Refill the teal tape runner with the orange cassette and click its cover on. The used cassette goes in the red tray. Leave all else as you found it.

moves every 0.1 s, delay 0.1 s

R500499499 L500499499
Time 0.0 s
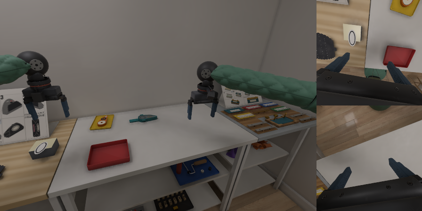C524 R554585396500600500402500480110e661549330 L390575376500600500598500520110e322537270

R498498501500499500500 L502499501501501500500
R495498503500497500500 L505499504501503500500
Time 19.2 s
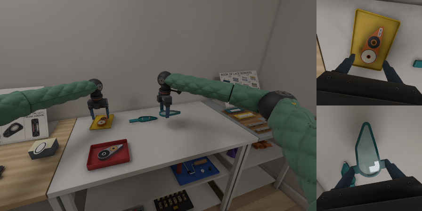C524 R511604439500600500532500405085e614555363 L408618446500600500598500518080e366552325

L498514500
L499511499
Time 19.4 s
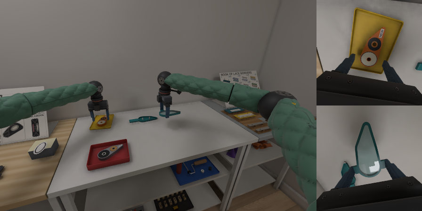C524 R511604439500600500532500405085e614555363 L407621446500600500598500518080e367554325

L500508499e511509508
L500506499
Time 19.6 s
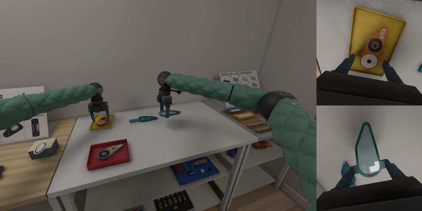C524 R512604439500600500532500405085e614555363 L408624446500600500598500518080e367555325

hold
hold
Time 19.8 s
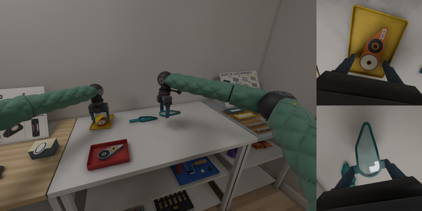C524 R511604439500600500532500405085e614555363 L408624446500600500598500518080e367555325

L500498499500500500462
L500499498
hold
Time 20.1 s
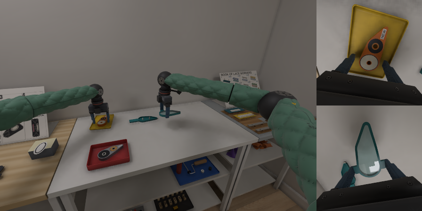C524 R512604439500600500532500405085e614555363 L408624446500600500598500518080e367555325

hold
hold
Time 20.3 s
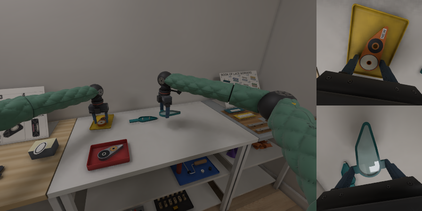C524 R511604439500600500532500405085e614555363 L408624446500600500598500518057e367556325

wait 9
L499498499
hold
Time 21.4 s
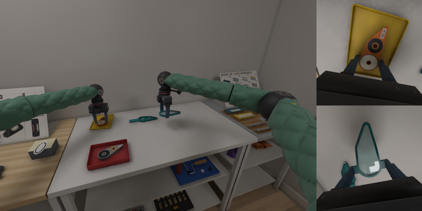C524 R511604439500600500532500405085e614555363 L407624446500600500598500518056e367556325

hold
hold
L500494498
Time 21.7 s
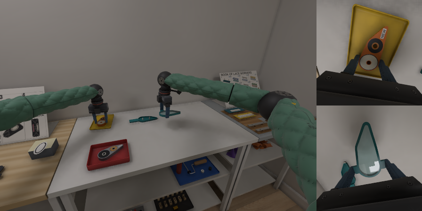C524 R511604439500600500532500405085e614555363 L407624446500600500598500518056e367556325

L500489498
L500479499
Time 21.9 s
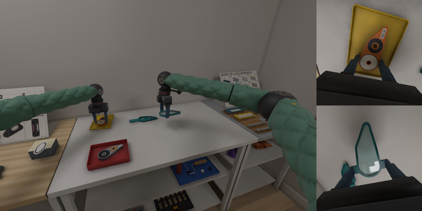C524 R512604439500600500532500405085e614555363 L407622446500600500598500518056e366555325

L502474500501501500500
L510477501500506500500
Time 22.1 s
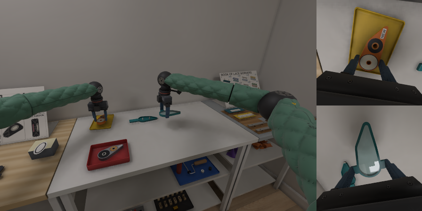C524 R512604439500600500532500405085e614555363 L408617446500600500598500518056e366553325

L520486503500512500500e523499515
L535493507500520500500e532501520
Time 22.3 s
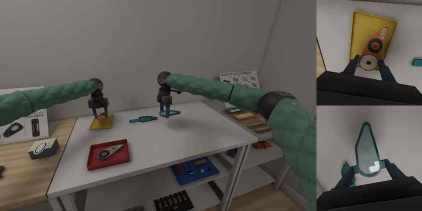C524 R512604439500600500532500405085e614555363 L413614448500600500600500506056e369551327

L543496509500525501500
L549498509500528501500
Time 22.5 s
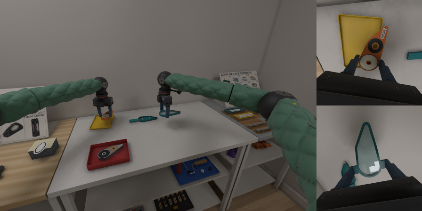C524 R511604439500600500532500405085e614555363 L423614450500600500599500486056e374551330

L550498510501530500500
L549498510501529499500e544508522
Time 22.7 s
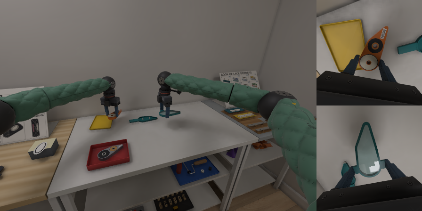C524 R511604439500600499532500405085e613555363 L431614452500600500595500470056e381552334

L549498509500529500500
L549499510500530500500
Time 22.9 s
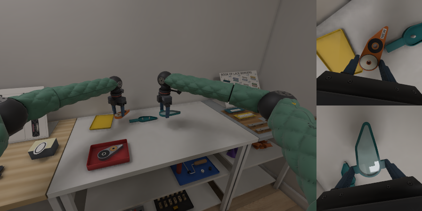C524 R511604439500600500532500405085e613555363 L444613455500600500584500446056e389551337

L549500510500529500500
L549503510500529500500e555512518
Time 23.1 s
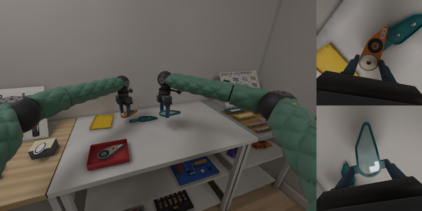C524 R511604439500600500532500405085e613555363 L452614456500600499574500433056e397553341

L548504509501529500500e555511517
L545505508501527500500e555513515
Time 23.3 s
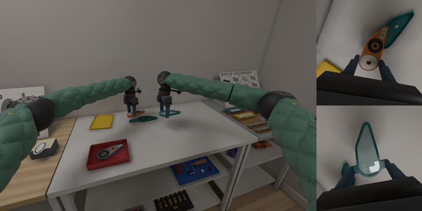C524 R511604438500600500532500405085e613555363 L464616459500600500554500416056e406554344

L540507507501524500500e554516514
L528507505500517500500
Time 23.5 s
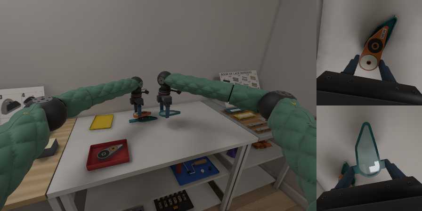C524 R511604438500600500532500405085e613555363 L471617461500600500543500410056e414555346

L516505502500510500500
L506502500501505499500
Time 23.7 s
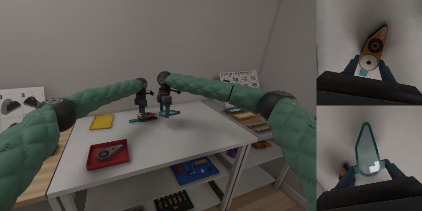C524 R511604438500600500532500405085e613555363 L475619462500600500534500406056e418557347

L501500499
hold
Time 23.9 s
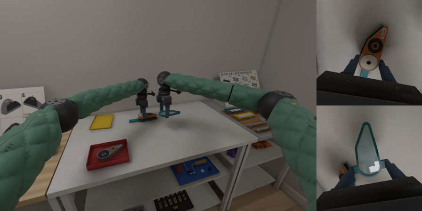C524 R511604438500600500532500405085e613555363 L475619462500600500533500406056e418557347

hold
hold
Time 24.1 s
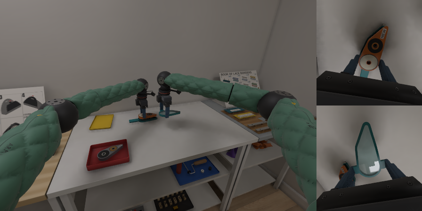C524 R511604438500600500532500405085e613555363 L475619462500600500533500406056e419557347

hold
L499498498
